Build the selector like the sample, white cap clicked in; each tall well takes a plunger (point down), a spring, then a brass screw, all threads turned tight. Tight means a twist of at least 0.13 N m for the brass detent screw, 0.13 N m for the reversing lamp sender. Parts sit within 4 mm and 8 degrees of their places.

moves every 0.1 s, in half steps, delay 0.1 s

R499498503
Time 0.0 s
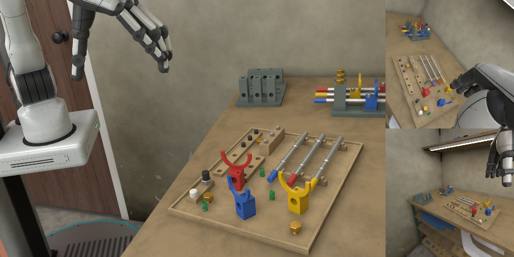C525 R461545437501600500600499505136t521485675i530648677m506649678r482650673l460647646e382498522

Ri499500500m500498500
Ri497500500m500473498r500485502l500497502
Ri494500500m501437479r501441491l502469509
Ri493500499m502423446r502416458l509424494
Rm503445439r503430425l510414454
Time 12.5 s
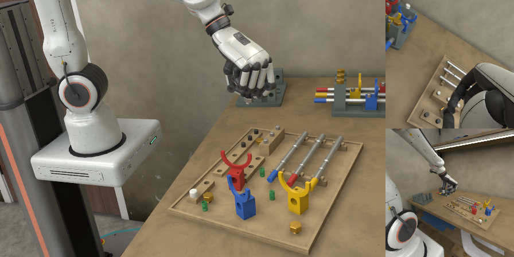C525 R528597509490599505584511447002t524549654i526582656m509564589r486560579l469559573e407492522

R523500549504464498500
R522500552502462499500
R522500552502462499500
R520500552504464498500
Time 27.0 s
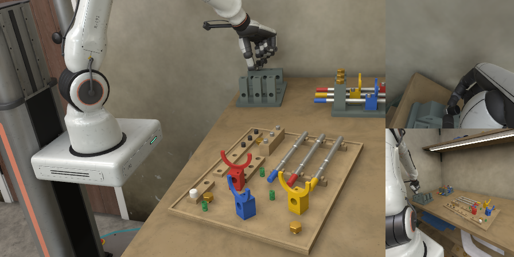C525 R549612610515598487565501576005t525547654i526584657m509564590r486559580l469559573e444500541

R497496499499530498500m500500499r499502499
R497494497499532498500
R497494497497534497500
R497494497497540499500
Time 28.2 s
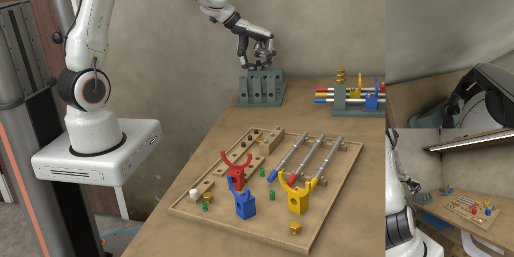C525 R548612609504598480598500522006t525547654i526584657m509564589r485561579l469559572e444502549

Rt501511496i502488494
R499494498500494500500t500499500i500499500
R497494499500474500500i500501500
R497496499500452500500t500499499i500501499
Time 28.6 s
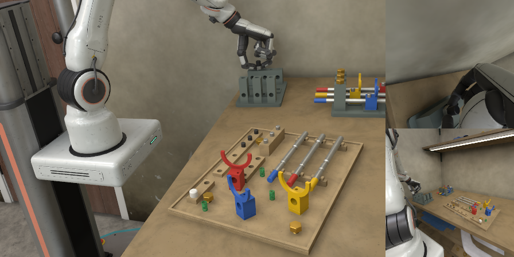C525 R548612609506598480595500530008t525545655i526585658m509564589r485561579l469559572e443501547

R497498497500446500500t500498499i500501499
R499498498503454501500t500497500i500502499
R499498498503462501500t499495500i499507499m500498507r500499502l500499502
R499498498503466501500t500498501m500497510r500497509l501497508
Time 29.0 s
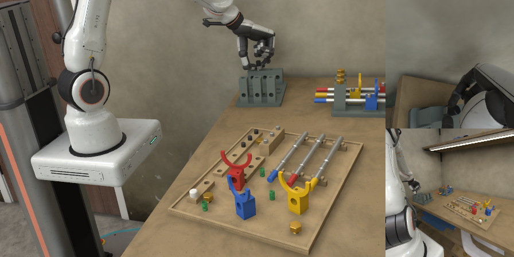C525 R548612610513598483579501562012t525542654i525589657m509563590r485561580l469559572e442500543

R499498498503468501500i499504499m500499512r500498506l501498506
R499500498503470501500i499500500m500500509r501496506l502497505
R499500498501470502500m500501506r501498505l501498504
R498500496501470502500i500499500
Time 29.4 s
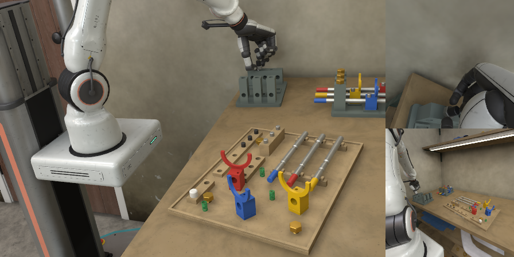C525 R548612610516598486562501579015t525541655i524593657m509561604r486556589l470555580e444500541

R499498498503470501500
R499498498503470501500m500500501r499500502l500501502
R499498498501464502500i500499500r499500502
R499498498501460502500r500501502l500501502
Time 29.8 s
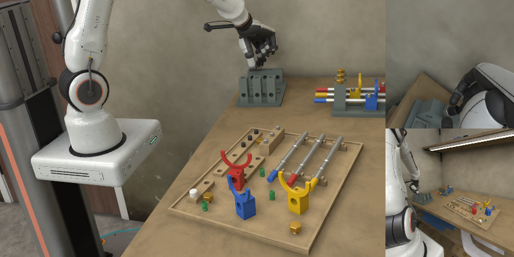C525 R549612610519598490540501591014t525542655i524593657m509562605r486556592l470555583e446500540

R498498501503456501500t499500500
R498500501503446501500
R498500501502440504500
R499500498502432504500
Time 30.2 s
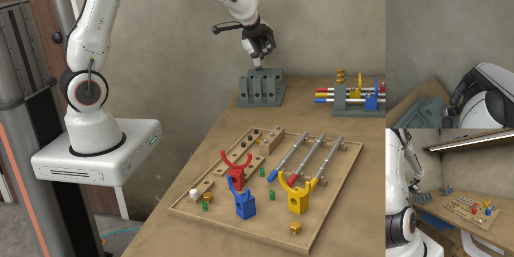C525 R549612611522598499502501600014t524542655i524592657m509562605r486557593l470555584e454504540

R499498498502422504500
R499498498502418504500
R499500498500416504500
R499502498500432504500
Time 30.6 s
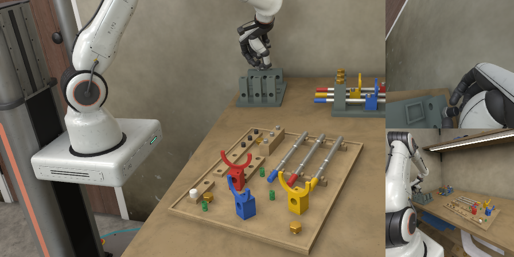C525 R548611612519597512443501582014t524542655i524592657m509562605r486557593l470555585e468514544

R497502499498466505500
hold
R497498499
hold
